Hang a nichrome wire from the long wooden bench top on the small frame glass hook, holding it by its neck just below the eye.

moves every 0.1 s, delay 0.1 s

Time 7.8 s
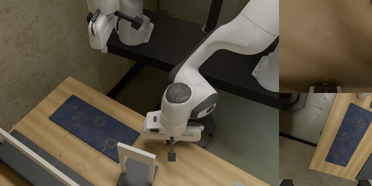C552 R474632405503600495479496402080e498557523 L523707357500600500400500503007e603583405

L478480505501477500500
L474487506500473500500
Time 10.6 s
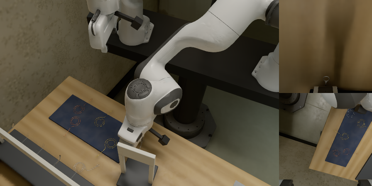C552 R474632405503600495479496402080e498557523 L498708360500600500450500414000e587597411

hold
L500502500
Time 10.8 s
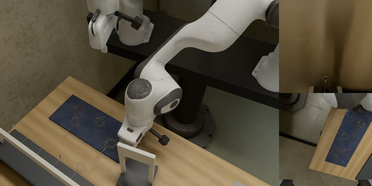C552 R474632405503600495479496402080e498557523 L498708360500600500450500414008e587597411

L500505500
L500507500
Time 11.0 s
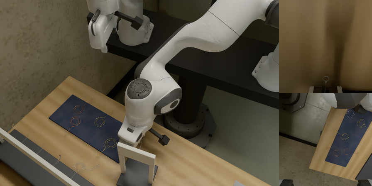C552 R474632405503600495479496402080e498557523 L498709360500600500450500414008e586598411

L500505500
L500503500
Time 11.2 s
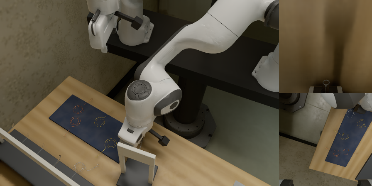C552 R474632405503600495479496402080e498557523 L498710360500600500450500414008e586599411

hold
hold
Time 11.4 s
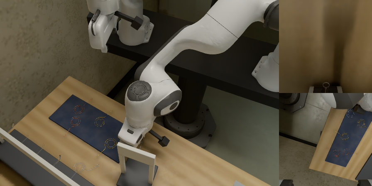C552 R474632405503600495479496402080e498557523 L498711360500600500450500414008e586599410

hold
L500500500500500500497
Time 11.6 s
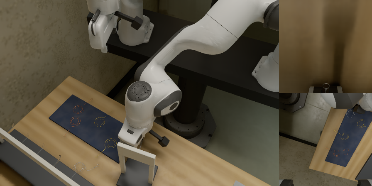C552 R474632405503600495479496402080e498557523 L498711360500600500450500414008e586599410

hold
L500500500500500500497
L500500500500500500497
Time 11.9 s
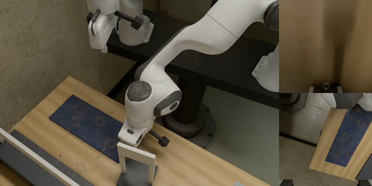C552 R474632405503600495479496402080e498557523 L498711360500600500450500414008e586599410

L500500500500500500497
hold
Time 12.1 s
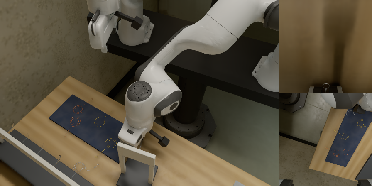C552 R474632405503600495479496402080e498557523 L498711360500600500450500414008e586599410

L500500500500500500497
L500500500500500500497
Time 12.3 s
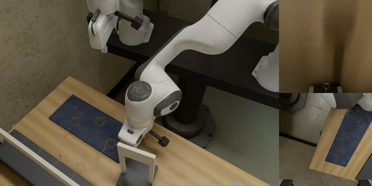C552 R474632405503600495479496402080e498557523 L498711360500600500450500414007e586599410

hold
hold
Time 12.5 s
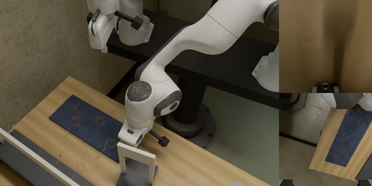C552 R474632405503600495479496402080e498557523 L498711360500600500450500414001e586599410

hold
hold
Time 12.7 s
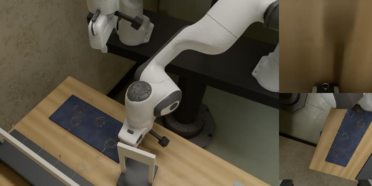C552 R474632405503600495479496402080e498557523 L498711360500600500450500414000e586599410

hold
hold
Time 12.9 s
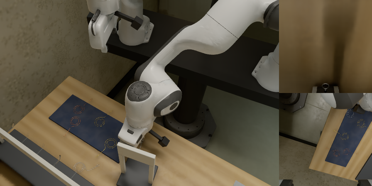C552 R474632405503600495479496402080e498557523 L498711360500600500450500414000e586599410

hold
hold
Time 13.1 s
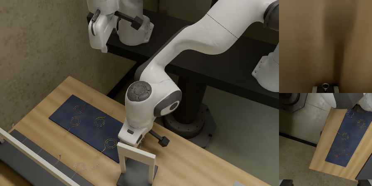C552 R474632405503600495479496402080e498557523 L498711360500600500450500414000e586599410

hold
hold
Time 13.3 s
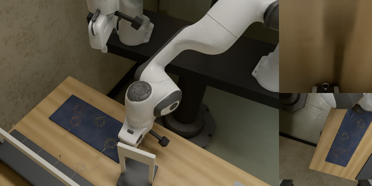C552 R474632405503600495479496402080e498557523 L498711360500600500450500414000e586599410

hold
hold
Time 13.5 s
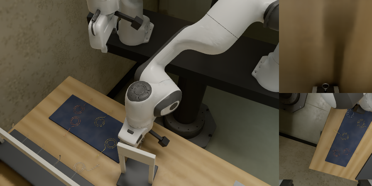C552 R474632405503600495479496402080e498557523 L498711360500600500450500414000e586599410

hold
hold
